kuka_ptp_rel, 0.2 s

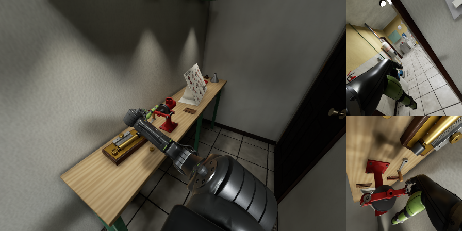R joints 29 34 -3 86 -20 -82 -77, 510 -606 183, -3 -100 0, 65 -2 -76, 72, tips 15 -12 123, 17 107 124, 6 43 74, -10 40 66, -21 39 60. L joints 46 60 -16 119 46 -77 34, 533 333 343, 46 1 -89, -89 -1 -46, 72, tips 15 13 123, 15 -106 124, 6 -43 74, -10 -40 66, -22 -39 59. Torso joints 426. Base. Head -60 34. Camera 66 -77 613, 41 -72 -56, -87 -50 0

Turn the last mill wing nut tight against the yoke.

R: PTP_REL {A1 4.02, A2 -0.07, A3 -1.01, A4 -1.84, A5 0.24, A6 -0.91, A7 -1.66}
R: GRIP(71.3)
R: SET_index({index_x -0.4, index_y 0.9, index_z -0.5})
L: PTP_REL {A1 -0.07, A2 0.13, A3 0.13, A4 0.24, A5 0.07, A6 -0.07, A7 0.12}
L: GRIP(72.3)
